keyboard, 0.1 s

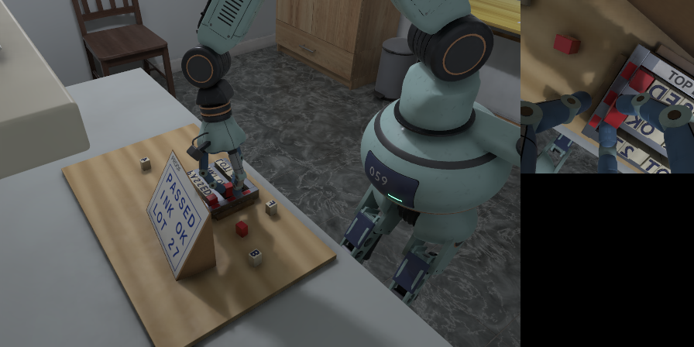R -63 558 662, 13 97 -20, -55 24 80, 26, tips 0 -25 146, 15 10 147, -16 10 147. Base. Camera 1429, 0 62 78, 100 0 0

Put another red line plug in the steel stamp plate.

> a1 f1 k1 q1 l1 x15
